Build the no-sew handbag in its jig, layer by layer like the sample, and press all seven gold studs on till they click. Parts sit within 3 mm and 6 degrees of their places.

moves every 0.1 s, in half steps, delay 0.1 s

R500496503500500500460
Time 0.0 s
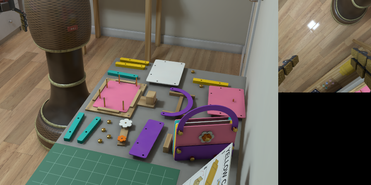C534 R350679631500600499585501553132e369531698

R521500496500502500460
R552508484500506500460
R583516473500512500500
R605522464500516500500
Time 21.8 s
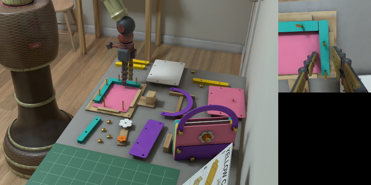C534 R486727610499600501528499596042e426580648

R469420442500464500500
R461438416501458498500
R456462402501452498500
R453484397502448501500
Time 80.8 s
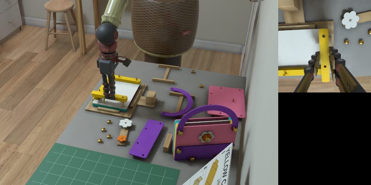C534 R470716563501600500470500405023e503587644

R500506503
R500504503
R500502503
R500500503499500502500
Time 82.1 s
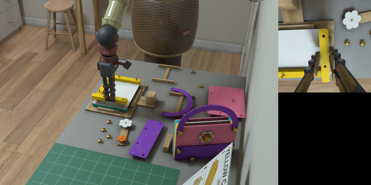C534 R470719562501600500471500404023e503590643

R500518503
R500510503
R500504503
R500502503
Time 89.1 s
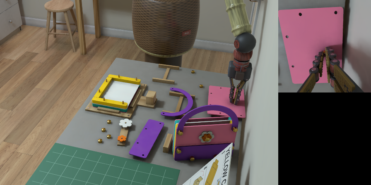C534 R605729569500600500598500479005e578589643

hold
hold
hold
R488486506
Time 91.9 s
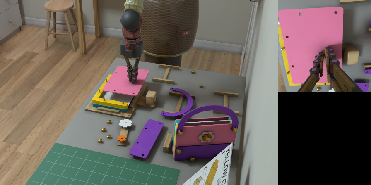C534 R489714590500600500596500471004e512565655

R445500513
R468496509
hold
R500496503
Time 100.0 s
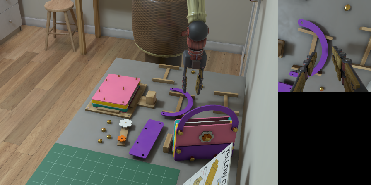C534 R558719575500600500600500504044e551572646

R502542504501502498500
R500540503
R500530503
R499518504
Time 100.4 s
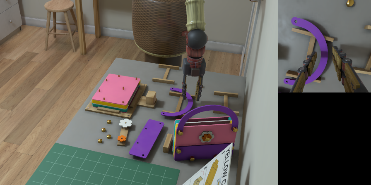C534 R558729575500600501600500502044e551578643

R500506503
hold
hold
hold
R500496503500500500472
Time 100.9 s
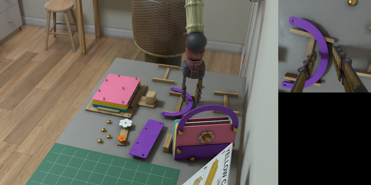C534 R558731575500600501600500502044e551580642

hold
hold
hold
hold
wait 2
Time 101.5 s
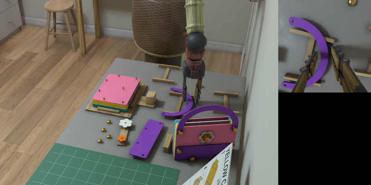C534 R558731575500600501600499502034e551580642

hold
hold
hold
R502496501498500499493
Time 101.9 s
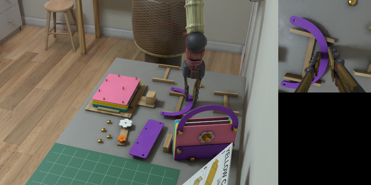C534 R558731575501600501600499502021e551580642

R502496501498500499504
R504486505499504502500
R507466510499508502500
R521446521500522500500
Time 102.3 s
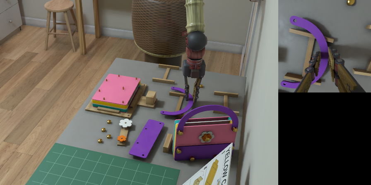C534 R558729575500600500600500500020e551580643

R542432540500540500500
R557432554502552501500
R560440556502556501500
R560446553503558500500
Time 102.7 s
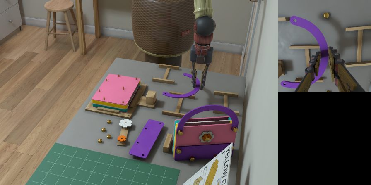C534 R568716584500600499595500470020e556567650

R560450553501558498500
R560452553501554498500
R557454554501548498500
R549460545503538500500
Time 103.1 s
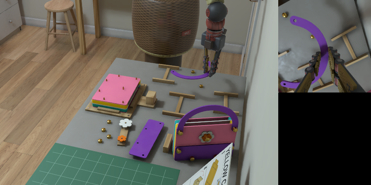C534 R581706595501600499575499434020e563556659

R537470533502526501500
R523482520500514500500
R507490508
hold
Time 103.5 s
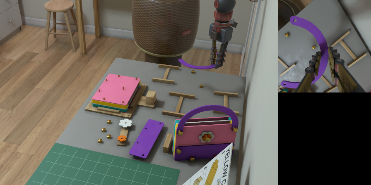C534 R588700601500600499562499422020e567550665

hold
hold
hold
hold
B494497503
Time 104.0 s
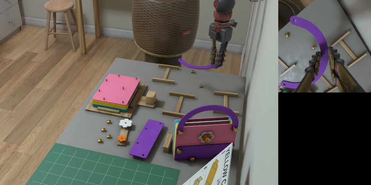C534 R588700601501600499563499422020e567550666

B483491507
B472485512
B462480516
B454475519
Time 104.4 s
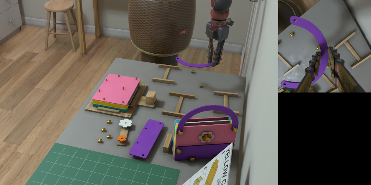C534 R584701607500600500565500424020e561550670

B449472521
B447471522
B448472521
B452474520
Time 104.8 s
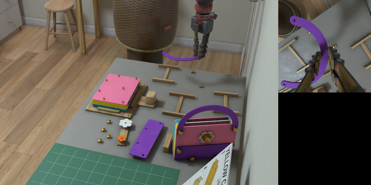C534 R569700622501600499569499428020e545550683

B459478517
B468483514
B478488509
B489494504
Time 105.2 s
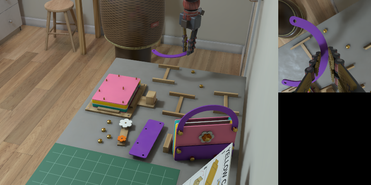C534 R559700633501600499573499431020e530551693

B495496503
B492491505
B484483509
B476476513
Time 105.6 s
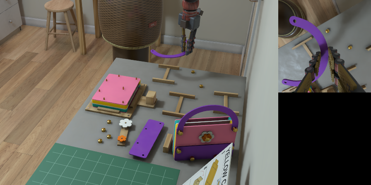C534 R557701634500600500574500433020e526551694

B470471516
B466466518
B463463519
B462463520
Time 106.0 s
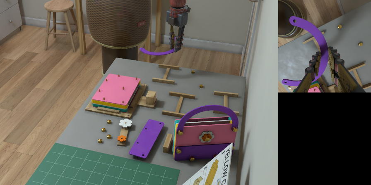C534 R543700640501600499577499436020e512550698

B464464520
B466466519
B470469516
B475475513
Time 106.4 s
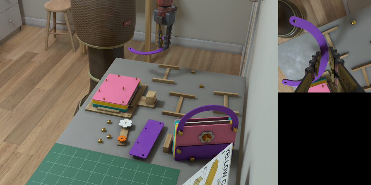C534 R529700644501600500581499441020e494550701

B482482510
B489490506
B496495502
B499491503
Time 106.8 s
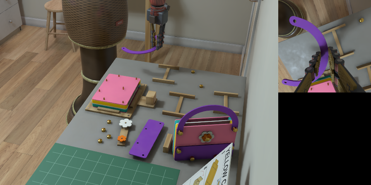C534 R523700646501600500582499443020e485551702

B498481507
R492496499 B495471512
B493461515
B492454518
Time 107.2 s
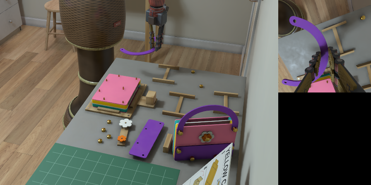C534 R520701642500600499584499445020e480550698

B492449520
B491447521
B491447521
B492450519
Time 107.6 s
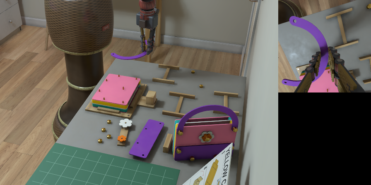C534 R509701633501600500587499450020e468550687

B493455517
B493462515
B495471511
B497482507
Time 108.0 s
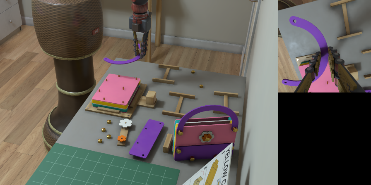C534 R501701624501600500589499455020e457550676

B499492503
B501491503
B504480507
B506467513
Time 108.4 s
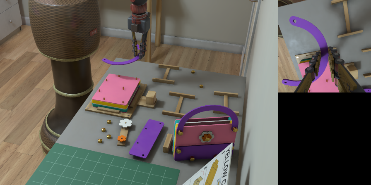C534 R501700623500600499590499456020e454550672

B507455517
B509446520
B510441522
B511440522
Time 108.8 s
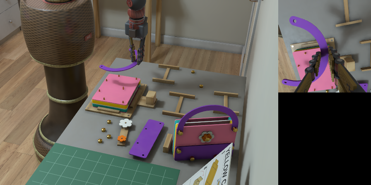C534 R498701608501600500592499461020e449551657

B510443521
B509448520
B507456517
R498494507500500500500 B506468512
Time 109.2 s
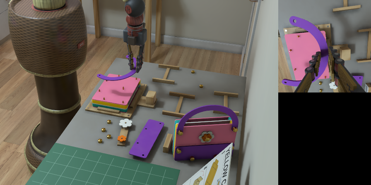C534 R496701592501600500594499467020e445550638

B503481506
R500496506 B501491503
B502490504
B505478509
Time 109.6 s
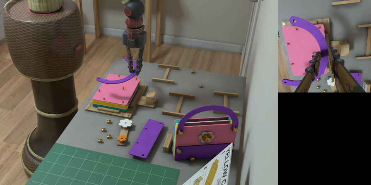C534 R496700587501600500595499468020e443550631

B508464514
B511453518
B513445520
B514441522
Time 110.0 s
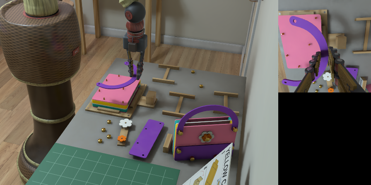C534 R497701576501600500596499473020e443551618

B514441523
B513444522
B512450519
B509459515
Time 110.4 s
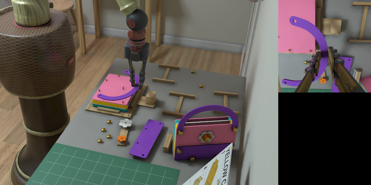C534 R499701558501600500598499479020e442550597

B506470511
B504484506
hold
hold
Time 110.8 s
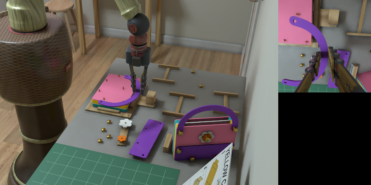C534 R500701551501600501598499482020e442550587

hold
hold
hold
hold
